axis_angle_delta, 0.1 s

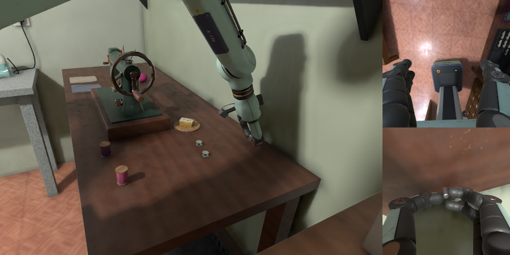R 156 -967 29, -5 -40 -91, 87 -46 16, 6, tips 0 -17 159, 15 13 160, -15 9 159. L 577 -12 213, 0 0 -100, 0 -100 0, 152, tips 0 92 177, 15 -91 178, -15 -91 178. Camera -286 -374 426, 71 -53 -46, -59 -81 3

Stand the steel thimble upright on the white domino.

right position: 2.8 1.1 2.8; rotation: -0.01 0.00 1.00 3.1; gripper: 0.2; thumb: 0.0 0.2 -0.2; index: 0.0 -0.3 -0.1; middle: 0.0 0.1 0.0
left position: 0.0 0.0 0.0
